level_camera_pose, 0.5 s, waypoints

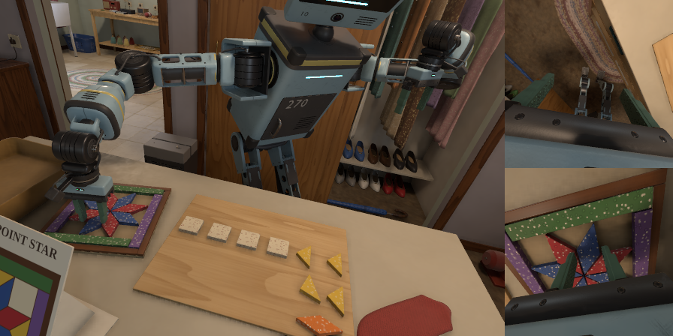R -359 544 559, 0 100 0, -100 0 1, 42. L 526 250 848, 0 100 0, -85 0 -52, 110. Base. Camera 1362, 6 53 85, 99 -11 0
R410636390500600500400500501042 L631563462500600500415500448110 B500500500

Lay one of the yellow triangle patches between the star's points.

R450630386500600499400500506051
